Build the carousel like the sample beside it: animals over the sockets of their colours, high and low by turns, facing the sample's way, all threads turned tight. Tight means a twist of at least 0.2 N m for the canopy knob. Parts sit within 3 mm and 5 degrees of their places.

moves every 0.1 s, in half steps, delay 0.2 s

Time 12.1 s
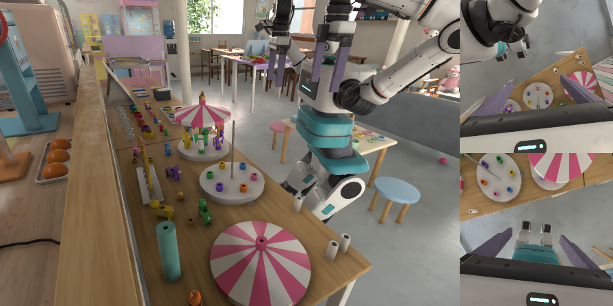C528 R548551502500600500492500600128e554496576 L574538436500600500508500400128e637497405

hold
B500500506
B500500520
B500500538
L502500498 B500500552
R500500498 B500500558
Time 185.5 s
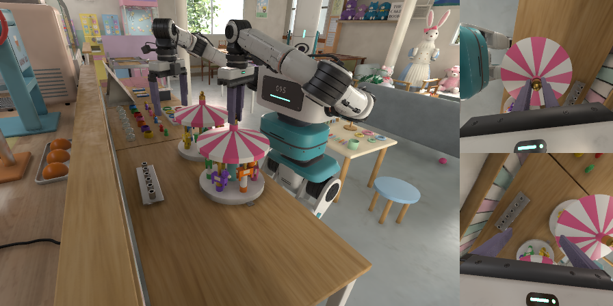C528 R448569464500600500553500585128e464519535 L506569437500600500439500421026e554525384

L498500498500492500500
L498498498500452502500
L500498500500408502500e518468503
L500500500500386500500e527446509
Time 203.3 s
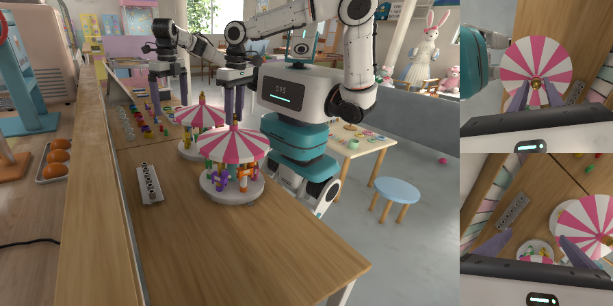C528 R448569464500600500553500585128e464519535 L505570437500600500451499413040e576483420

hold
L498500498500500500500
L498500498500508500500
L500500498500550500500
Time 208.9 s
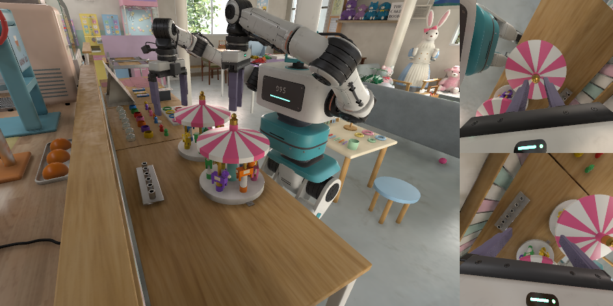C528 R448569464500600500553500585128e464519535 L507555435500600500466500406040e559513387

L555494436500470500500e576488456
L563504427500464500500e579504450
L565512426500460498500e580514448
L565516426500460498540e586512456
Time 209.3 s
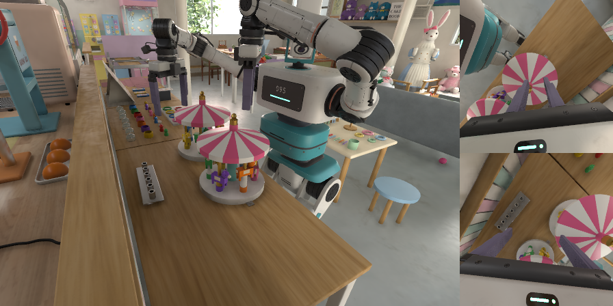C528 R448570464500600500553500585128e464519535 L518554422499600500486500401040e575511378

L565522426500460500540e589516462
L563528427500462500540e585526466
L558534433498466498540e574532470
L551538440498470498540e565536476
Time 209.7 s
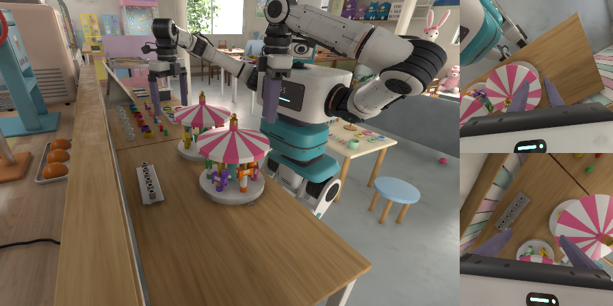C528 R448569464500600500553500585128e464519535 L532558406499600500516501401043e594516369

L538542456500480498540e552534482
L525540472500490498540
L513532486498496500534
L503520494
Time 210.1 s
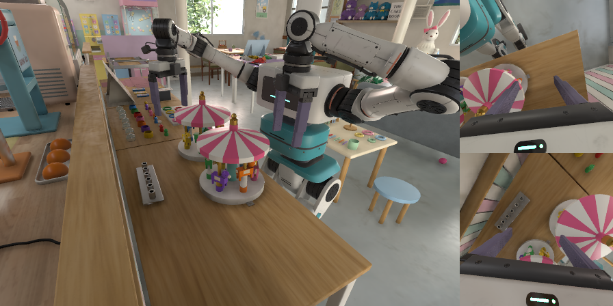C528 R448569464500600500553500585128e464519535 L541567396500600500532501405115e606523365

L500510498
hold
hold
hold
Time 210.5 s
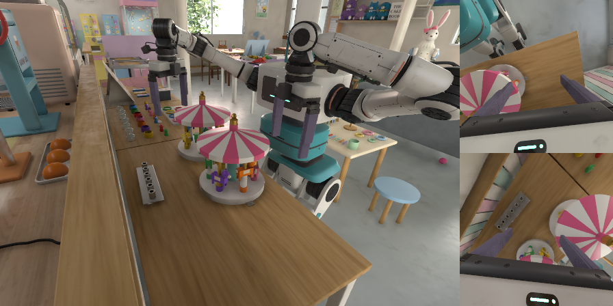C528 R448569464500600500553500585128e464519535 L542570395500600500532500405128e607525364

hold
L492496509500498500500
L483490519500494500460
L472484532500484500460
L462480542500472500460
L458478548500458500500e451458524
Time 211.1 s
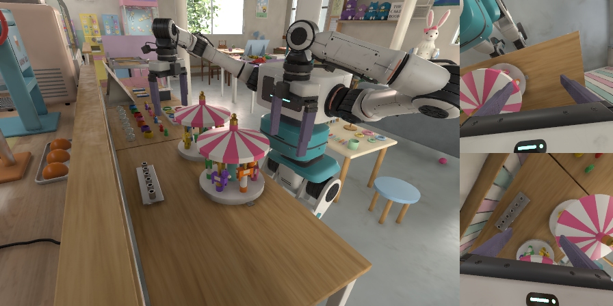C528 R448569464500600500553500585128e464519535 L539569398500600500536500407128e602522365

L457476550502446500500e455454529
L459476550502442500460e456456533
L457478550500440502460
L457478550500440502460
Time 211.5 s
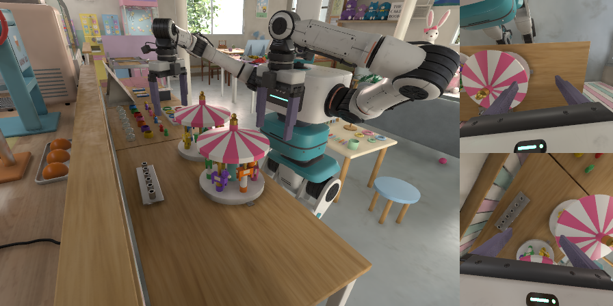C528 R448569464500600500553500585128e464519535 L530563408500600500565500424088e591512371

L457478550502440500460
L458480548502440500460e464462545
L458480548500438502474
L457482550500438502500
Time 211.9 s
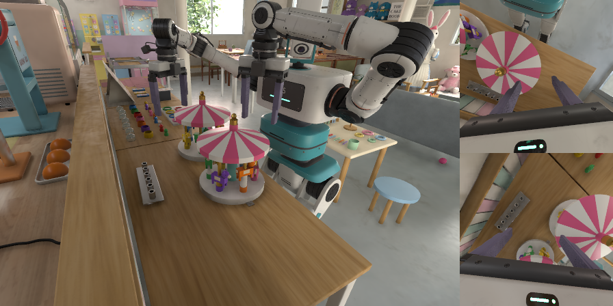C528 R448569464500600500553500585128e464519535 L521559419501600500592500460061e582504380

L457486550500442500500
L458494548502450500500
L460500546502460502500
L469512537500474502500e476488535
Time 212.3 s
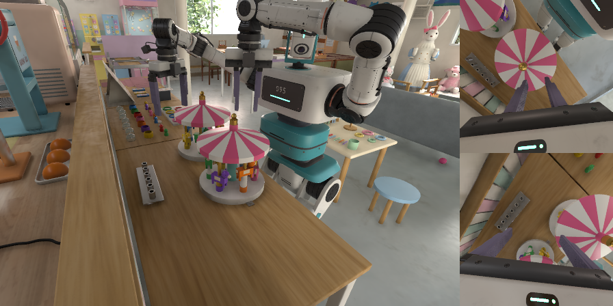C528 R448569464500600500553500585128e464519535 L512555429501600500600499504046e573498391

L477520527500486502500
L487520514500494500500
L495520505
L500522502
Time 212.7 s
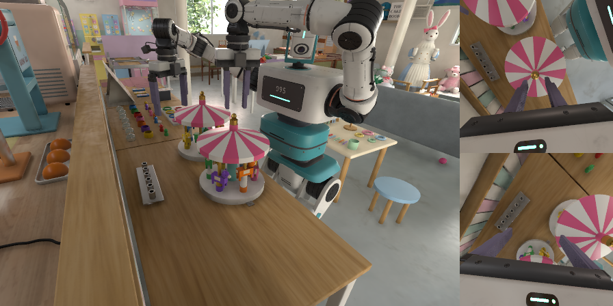C528 R448569464500600500553500585128e464519535 L505558437500600500598500521046e568497397

L500524500
L500530500
L500532498
L500530500
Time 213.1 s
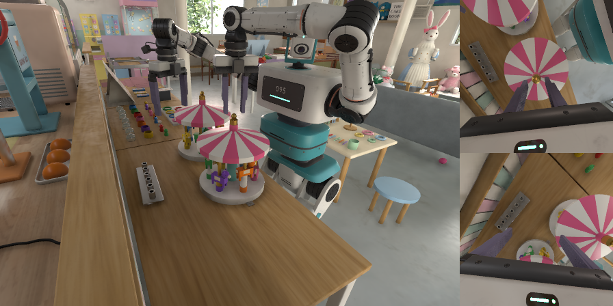C528 R448569464500600500553500585128e464519535 L505563437500600500598500521046e567498396

L500524500
L500518500
L500512500
L500506500
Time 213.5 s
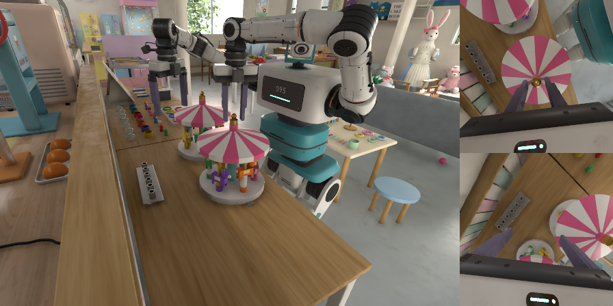C528 R448569464500600500553500585128e464519535 L505569437500600500598500521046e567500394

L500502500500500500460
L500500500500500500460
L500500500500500500460
L500500500500500500460
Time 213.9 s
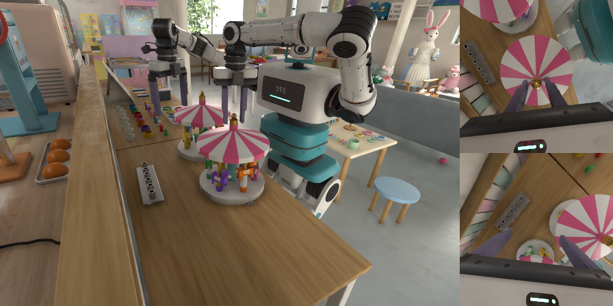C528 R448569464500600500553500585128e464519535 L505570437500600500598500521046e566500394

L500500500500500502474
hold
L500500500500506500500
L500500500500538500500e497506493
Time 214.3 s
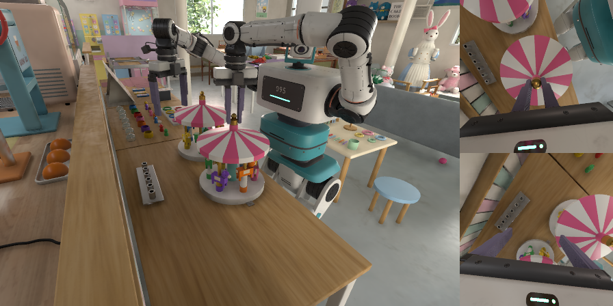C528 R448569464500600500553500585128e464519535 L505570437500600500598500521026e567500394

L500500500500574500500
L500500500500592500500
L500500500500590500500e488526484
L500500500500556500500
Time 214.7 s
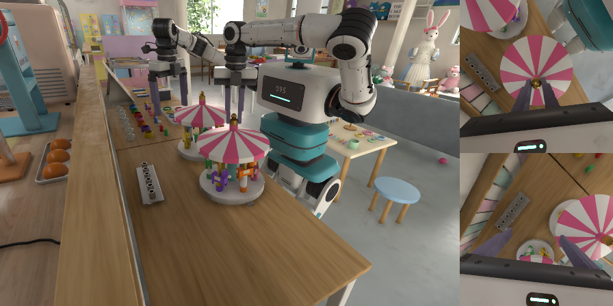C528 R448569464500600500553500585128e464519535 L505570437500600500599500486027e565504391

L500500500500520500500
L500500500500506500500
hold
hold
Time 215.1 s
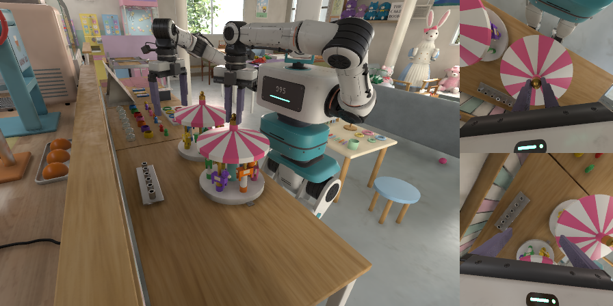C528 R448569464500600500553500585128e464519535 L505570437500600500589500455026e564505390

L500500500500502500514
hold
hold
hold
hold
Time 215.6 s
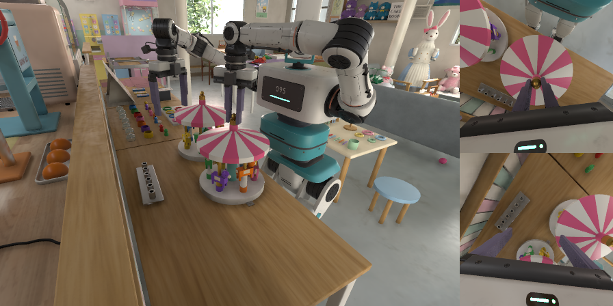C528 R448569464500600500553500585128e464519535 L505570437500600500589500454035e564505390

hold
L500498500
L500486500
L502470500
L502450500
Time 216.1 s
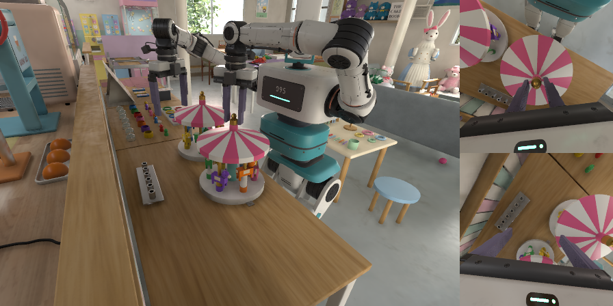C528 R448569464500600500553500585128e464519535 L505569437500600500589500454040e564505390

L502434498
L510438489
L520456475e527484494
L538472454
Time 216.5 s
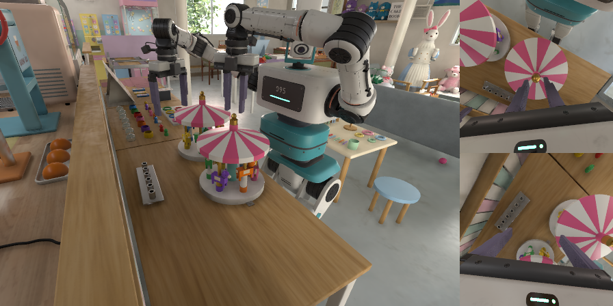C528 R448569464500600500553500585128e464519535 L506557436500600500589500454040e566502392

L555486436
L568500420
L576510411500500498540e586524437
L578520408500500498540e591532440
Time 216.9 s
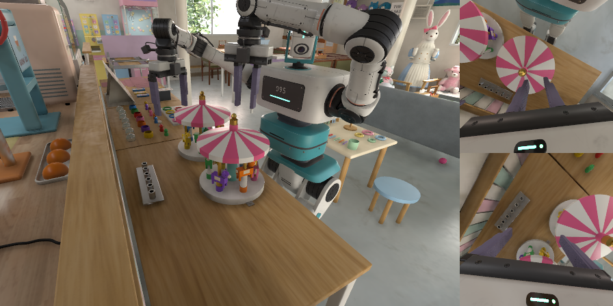C528 R448570464500600500553500585128e464519535 L517553423499600500589501454040e579503383

L578528410498500500540e592542444
L573538415498500498540e587548452
L565544424500500498540e577550462
L548546445500500498538
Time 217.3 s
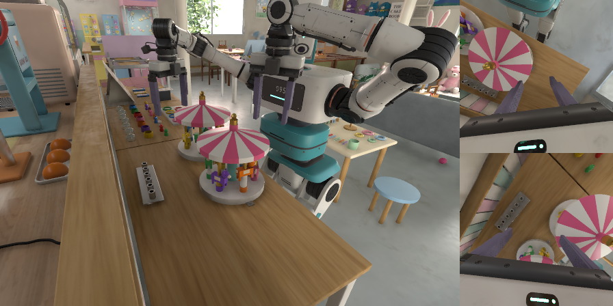C528 R448569464500600500553500585128e464519535 L534559404499600500589501454090e599512371

L530544465
L515534484
L505522495
L500510498
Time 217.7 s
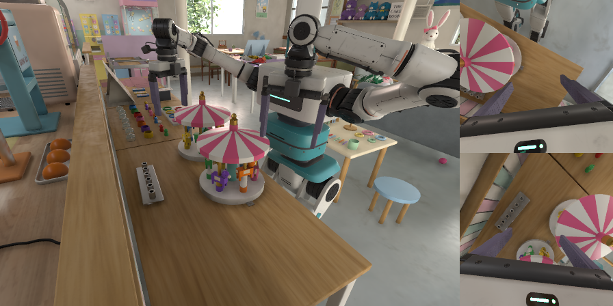C528 R448570464500600500553500585128e464519535 L541569395500600501589501454128e608520366

hold
L500500500
hold
hold
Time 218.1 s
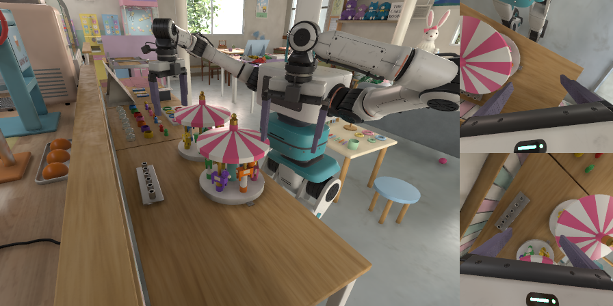C528 R448569464500600500553500585128e464519535 L541570395500600500589500454128e609521366

hold
hold
hold
hold
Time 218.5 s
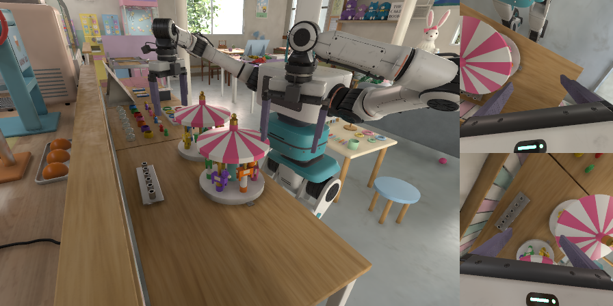C528 R448569464500600500553500585128e464519535 L542570395500600500589500454128e609521366

hold
hold
hold
hold
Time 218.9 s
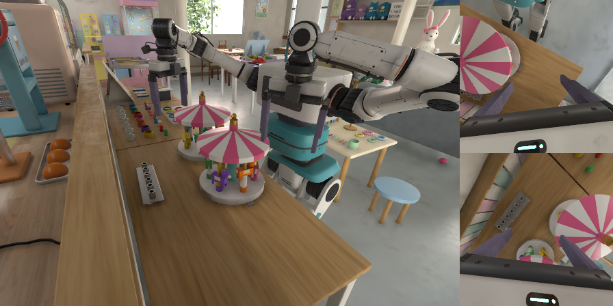C528 R448569464500600500553500585128e464519535 L542570395500600500589500454128e609521366

done
